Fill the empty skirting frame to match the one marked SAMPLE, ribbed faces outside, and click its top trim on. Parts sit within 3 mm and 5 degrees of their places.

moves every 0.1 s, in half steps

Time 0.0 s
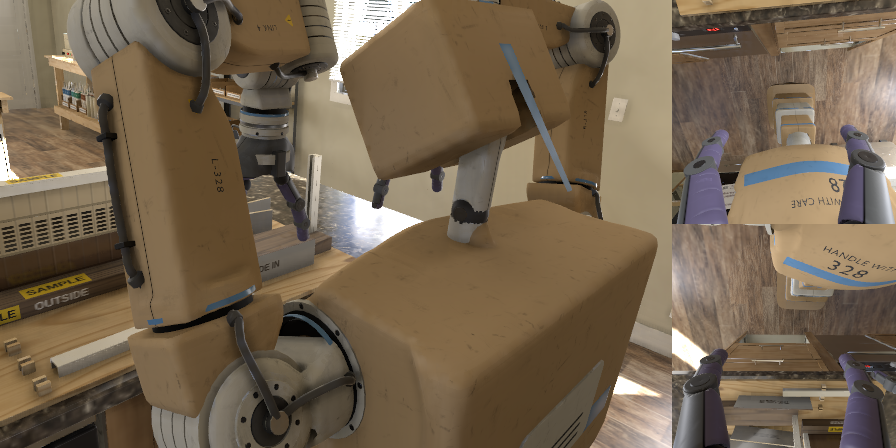C521 R533557445500600500429500430126t500426646i500574647e587498453 L480569412500600500571500570126t500575646i500426647e466502357

R501498497 L501498497
R501494497 L501494497
R501486497e498488501 L501486497e501490502
R502476496e498476501 L502476496e498478501
R501464497e498464504 L502464496e497466502
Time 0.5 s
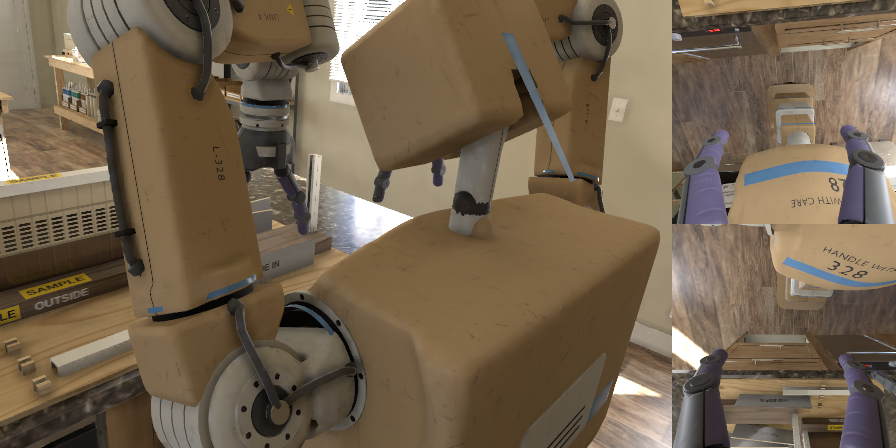C521 R533554445500600500429500430126t500426646i500574647e588495453 L480566412500600500571500570126t500575646i500426647e466499357

R501454497e497458499 L501454497e501458502
R501444497e497452490 L501444497e507452500
R500444496e498450485 L501444497e509452499
R500446496e497450488 L500446496e506454499
R501452497e497456495 L500452496e503456501
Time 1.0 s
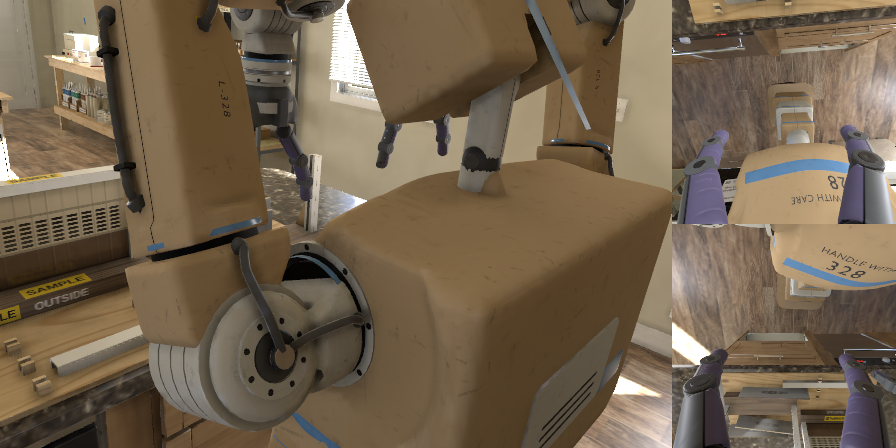C521 R533542445500600500429500430126t500426646i500574647e588483450 L480554412500600500571500570126t500575646i500426647e467487356

R501456497e498458504 L501456497e499458503
R501456497e498458504 L502458499e499458503
R501454497e498456501 L501454497e501456502
R501452497e499454498 L501452497e500456500
R502454496e497456499 L500454496e500456500
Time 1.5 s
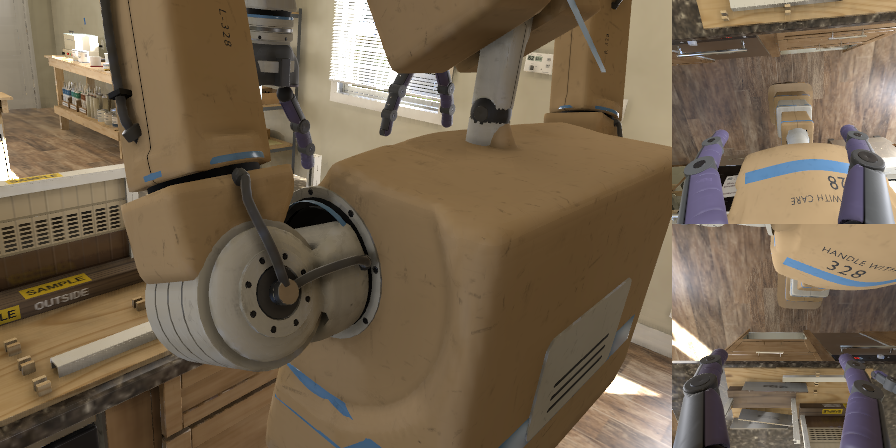C521 R533529445500600500429500430126t500426646i500574647e588472450 L480541412500600500571500570126t500575646i500426647e468476356

R501452495e497456499 L501454497e501456502
R500454496e498456501 L501454497e499458503
R501454497e497456499 L501454497e499458503
R501456497e498458504 L501456497e498458501
R501454497e498458501 L501454497e500458500
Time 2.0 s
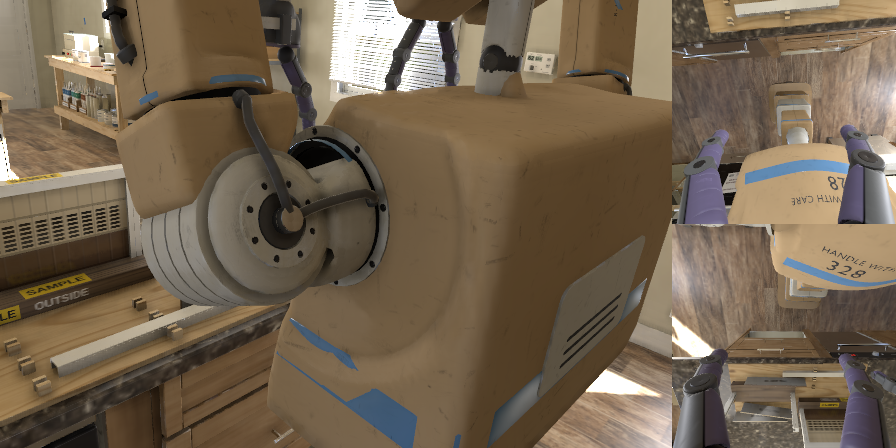C521 R533518445500600500429500430126t500426646i500574647e588460450 L480530412500600500571500570126t500575646i500426647e468465356

R501454497e498456501 L502454496e499458503
R501454497e498456501 L501454495e498458501
R501460495e498460508 L500460496e495460503
R500468496e497464518 L501468497e489462504
R501480497e497476515 L501480497e490476503
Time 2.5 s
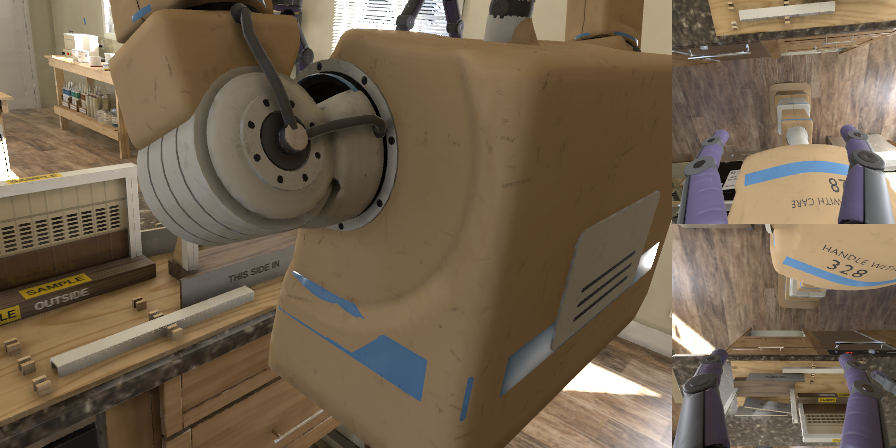C521 R533508445500600500429500430126t500426646i500574647e587449452 L480520412500600500571500570126t500575646i500426647e467454357

hold
hold
hold
hold
hold
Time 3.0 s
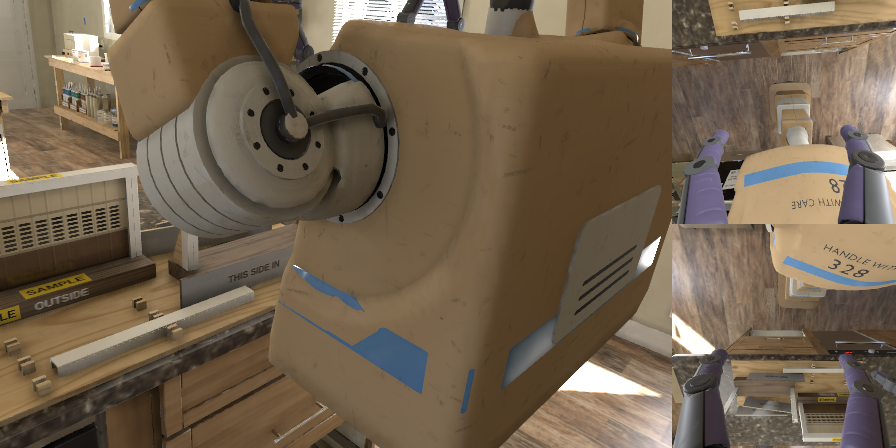C521 R533508445500600500429500430126t500426646i500574647e588448452 L480520412500600500571500570126t500575646i500426647e466453357

B500500501
B500499505
B499498513
B498496521
B498495529
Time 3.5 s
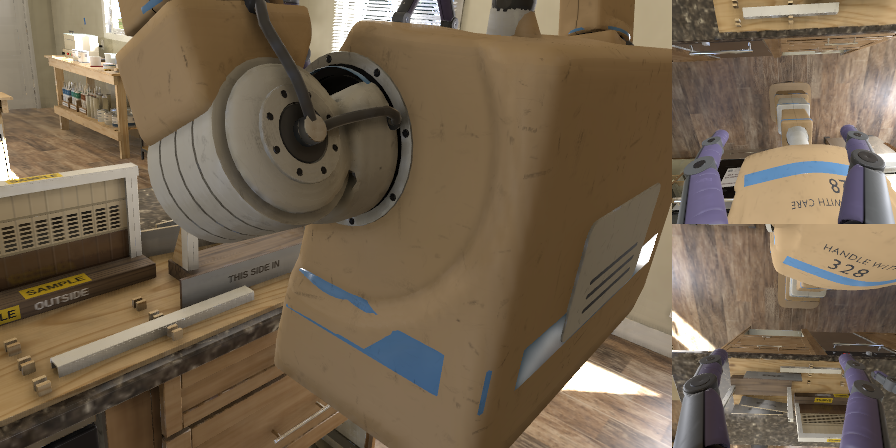C521 R531508445500600500431500427126t500426646i500574647e586448454 L480520410500600500569500573126t500575646i500426647e468453355

B497494538
B496492546
B496491553
B496490559
B496489566
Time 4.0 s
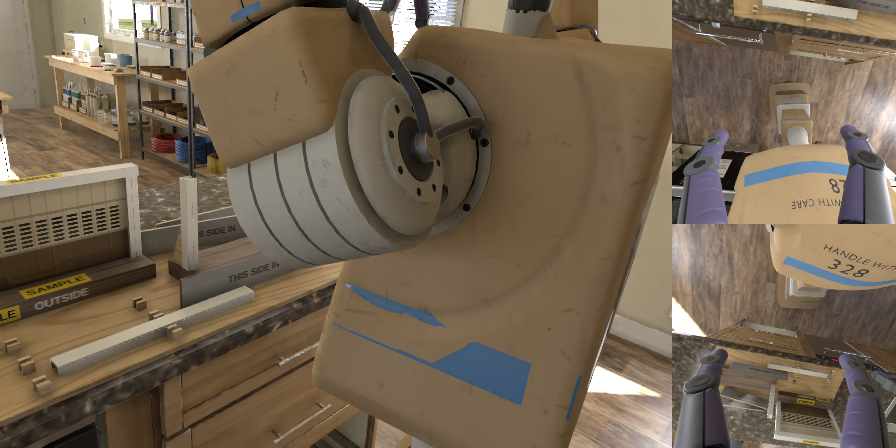C521 R522508444500600500447500415126t500426646i500574647e576448463 L479520400500600500554500584126t500575646i500426647e476453344

B495487572
B495487576
B494486581
B494486583
B494485584
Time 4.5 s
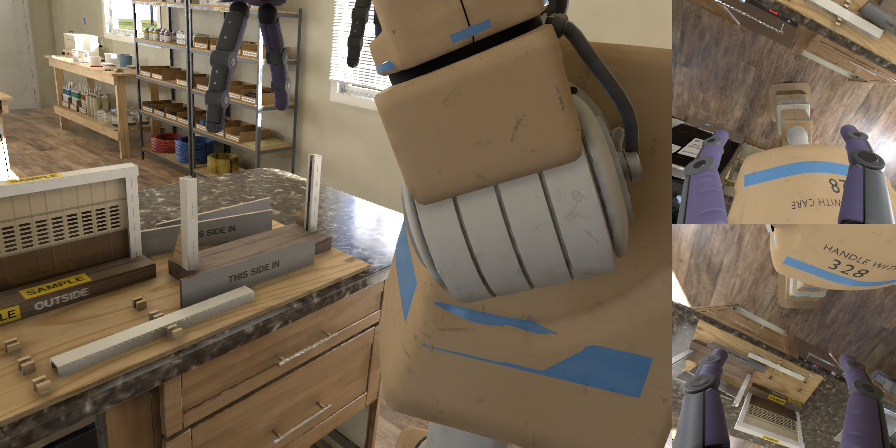C521 R511508440500600500472500404126t500426646i500574647e557448472 L481519385500600500528500596126t500575646i500426647e493453331

B494485586
B494484589
B494485587
B494485585
B494485585
